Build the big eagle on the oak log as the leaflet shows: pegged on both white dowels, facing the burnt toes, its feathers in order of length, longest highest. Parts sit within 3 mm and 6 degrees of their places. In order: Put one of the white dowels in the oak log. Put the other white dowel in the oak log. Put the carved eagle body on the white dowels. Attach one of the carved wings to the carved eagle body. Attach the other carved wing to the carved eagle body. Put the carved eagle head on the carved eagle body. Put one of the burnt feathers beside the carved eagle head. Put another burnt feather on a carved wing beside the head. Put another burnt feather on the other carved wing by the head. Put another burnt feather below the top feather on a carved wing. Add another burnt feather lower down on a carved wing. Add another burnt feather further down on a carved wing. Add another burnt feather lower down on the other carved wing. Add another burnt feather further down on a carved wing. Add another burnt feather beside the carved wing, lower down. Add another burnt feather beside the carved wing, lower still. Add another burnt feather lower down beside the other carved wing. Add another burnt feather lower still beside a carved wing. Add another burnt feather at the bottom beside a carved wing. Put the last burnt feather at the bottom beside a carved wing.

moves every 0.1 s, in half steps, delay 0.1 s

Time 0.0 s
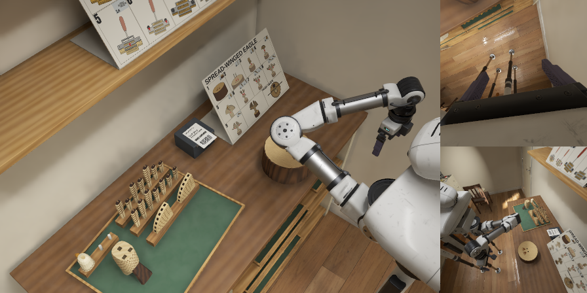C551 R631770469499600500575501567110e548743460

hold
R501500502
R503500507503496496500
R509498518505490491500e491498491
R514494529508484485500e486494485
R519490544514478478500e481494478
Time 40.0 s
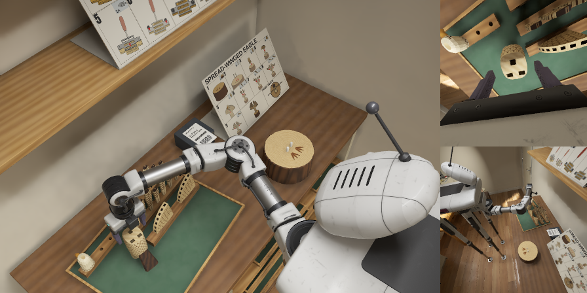C551 R427808412500600500572501569082e511751447

R500552500
R500542500
R498526501
R500512500500502500500
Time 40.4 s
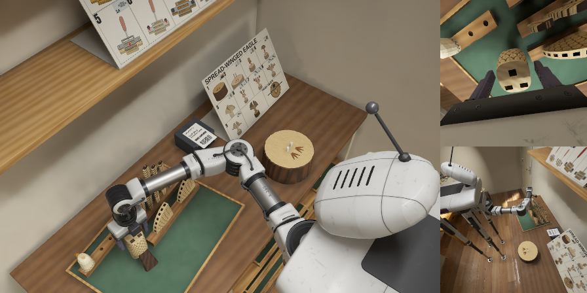C551 R427816412500600499572501570082e511756447

R500504500
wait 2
R500500500500500500460
R500500500500500500460
R500500500500500500460
hold
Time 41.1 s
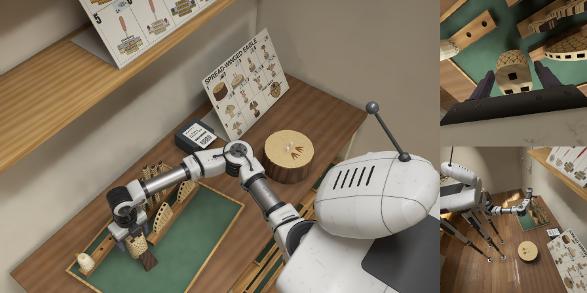C551 R427817412500600500572501569081e511756447

R500500500500500500460
R500500500500500500460
R500500500500500500490
R500500500500500500490
R500494500500500500490
R500484500
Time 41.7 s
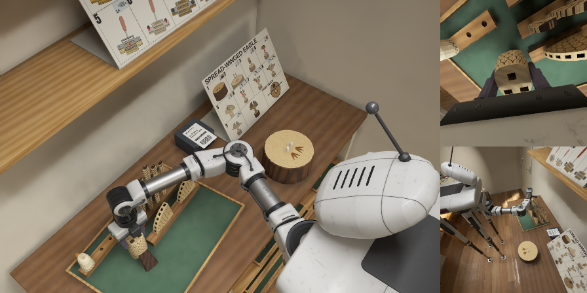C551 R427817412499600499572501569058e511756447

R503466501
R504450500500502500500
R519436502498512501500
R543430506497528499500
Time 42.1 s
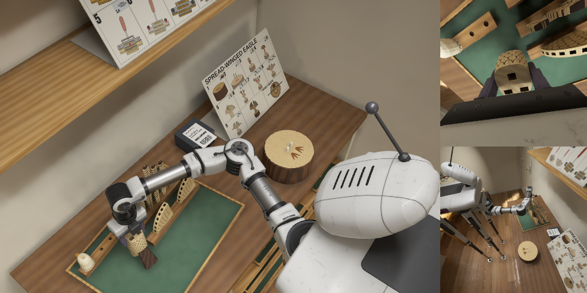C551 R428807412499600499575501566058e513751447

R574432516496550500500
R601440527495568498500
R620454543496580495500
R624466556497582495500
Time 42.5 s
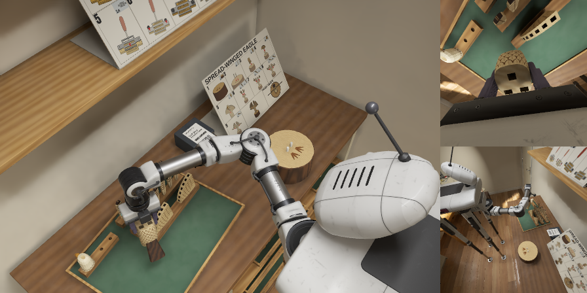C551 R444796416499600496594502535058e532744453

R623474568498580496500
R621480577500578496500
R619482583502578495500
R619484583503578496500
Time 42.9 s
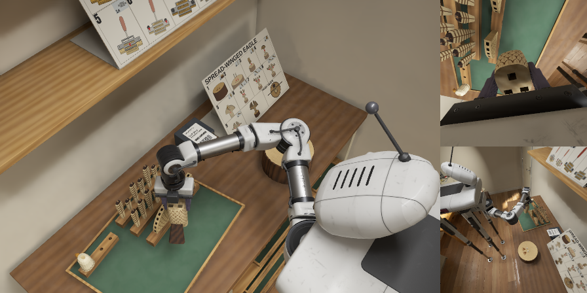C551 R472791433499600497596500472058e561739454

R618486581501578497500
R618486581501578497500
R618484581501580497500
R620486580501580497500
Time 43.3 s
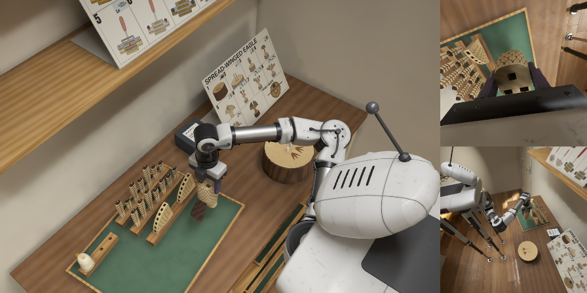C551 R494788448499600497571499429058e587736446

R618486581501580497500
R616486582501578497500
R614484581503578496500
R614484581503578496500
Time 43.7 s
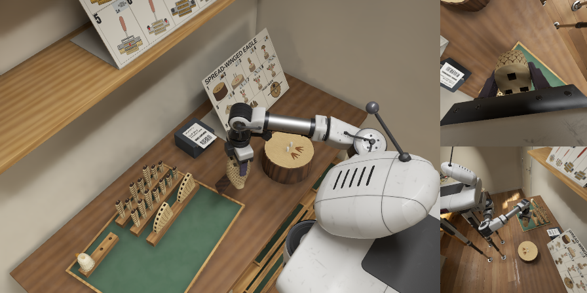C551 R518785465499600498521498402058e605734434

R611482580502576499500
R608480577502572499500
R597482569502564499500
R580486557502554499500
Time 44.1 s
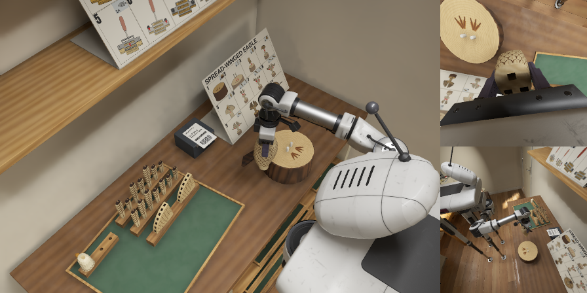C551 R541782481500600499467499405058e613732426

R558498543502540499500
R539512530502528499500
R521520517502516499500
R508520507
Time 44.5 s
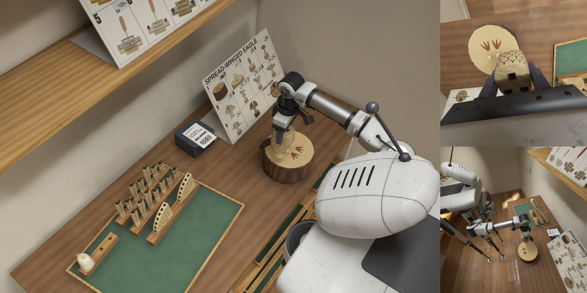C551 R553783489500600500443500418058e615732424

R501512502
hold
hold
hold
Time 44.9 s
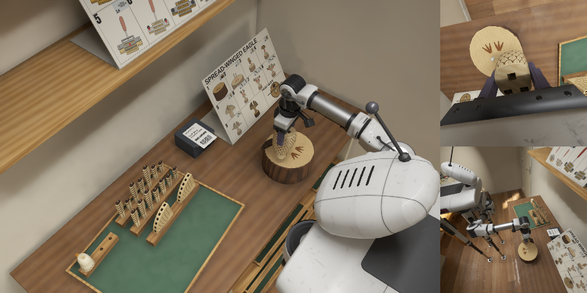C551 R553785490500600500442500418058e616733424

R510502517
R523506534
R533508546
R535506550
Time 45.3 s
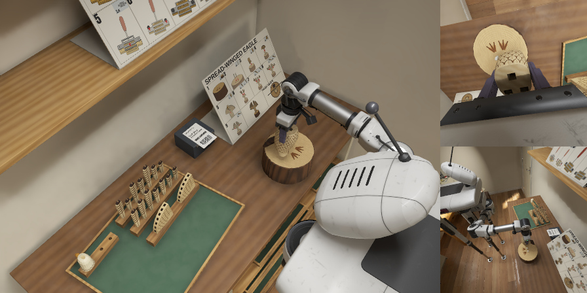C551 R558786497500600500442500418058e615734426

R529504542
R520504528
R509502514
hold
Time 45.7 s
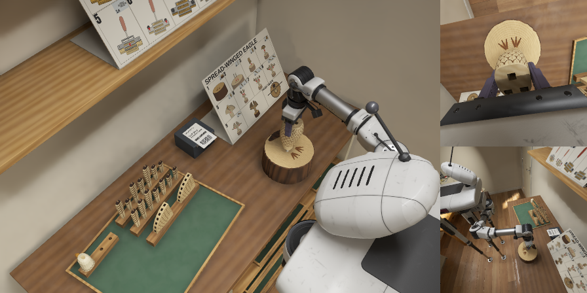C551 R562787502500600500442500418058e613736428

R500498500
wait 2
R500502500
R500504500
R500506500
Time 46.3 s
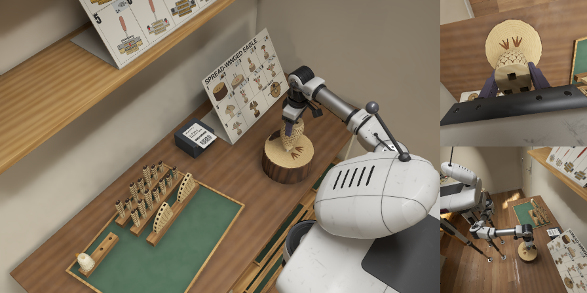C551 R562788502500600500442501418058e614736428

R500504500
R500504500
R500504500
R500506500
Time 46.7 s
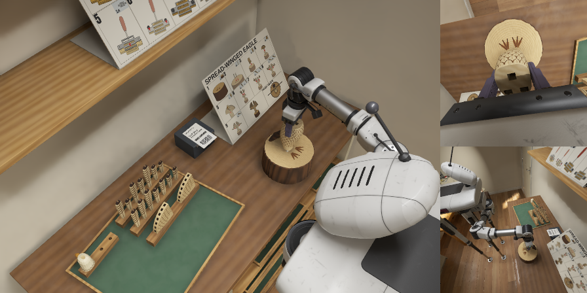C551 R562789502500600501442501418058e614737428

R500506500
R499506498
R499508498
R500510500
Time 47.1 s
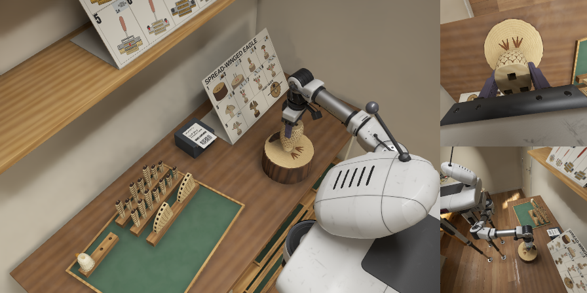C551 R562790502500600501443501418058e614737428

R500510500
R500510500
R500508500
R500508500
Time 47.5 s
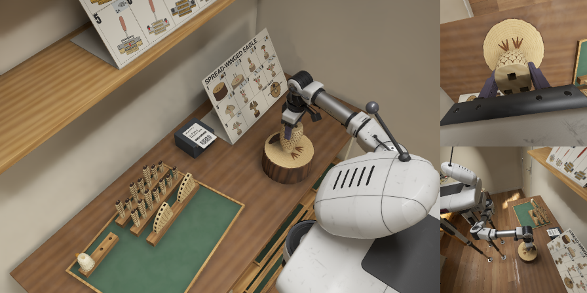C551 R562793502500600501443501418058e614738428

R500506500
R500506500
R498508501498500501500
R498500501
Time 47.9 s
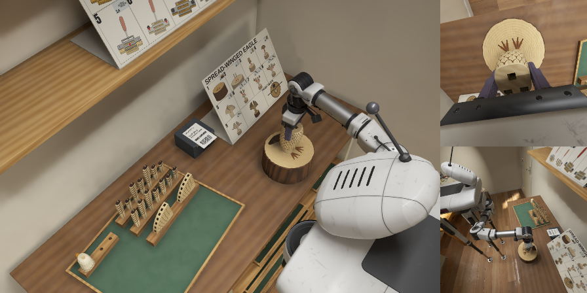C551 R562793502500600501442501418058e615739428

hold
hold
R500500500500500500500
hold
hold
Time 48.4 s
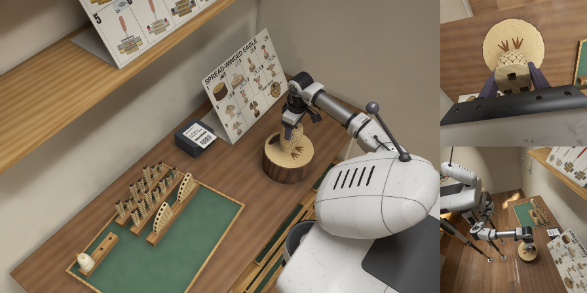C551 R562793502500600501442501418058e615739428

hold
R498502501500500500525
hold
hold
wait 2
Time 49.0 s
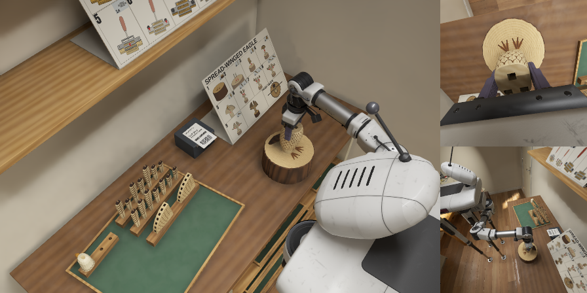C551 R562793502500600501442501418069e614739428

R500500500
hold
hold
R500496500
R500486500
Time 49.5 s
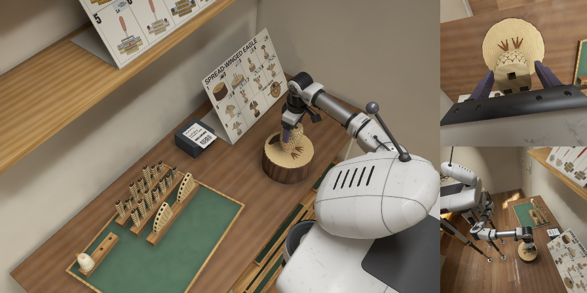C551 R562793502500600501442500418083e614739428

R500472500
R499454498
R494446496498498501500
R480448492500490500500
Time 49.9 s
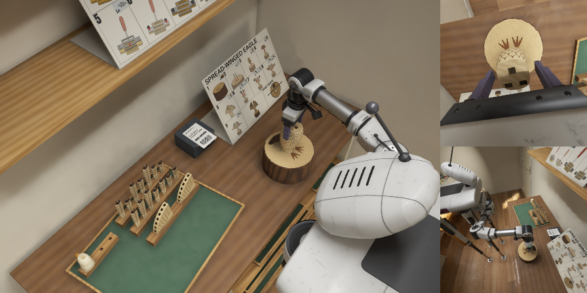C551 R562786502500600501442500418083e613735428

R460464486501480497500
R429482476501466497500
R403498469502454499500
R381514459502442499500
